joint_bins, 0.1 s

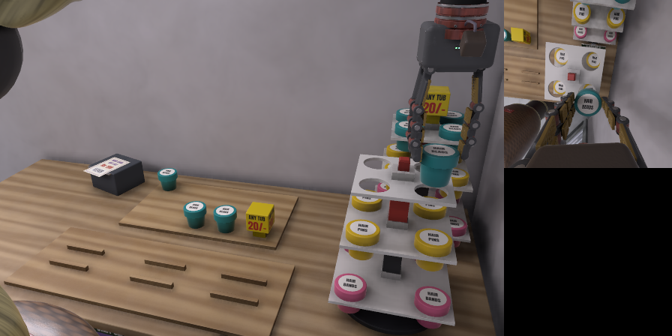R joints 42 26 15 64 0 74 -60, 548 -462 354, 1 0 -100, 31 -95 0, 56. Torso joints 259. Base. Camera -122 -487 618, 80 42 -43, 45 -89 -4

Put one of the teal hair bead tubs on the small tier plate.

128 128 128 128 128 128 128 102 128 128 128 128
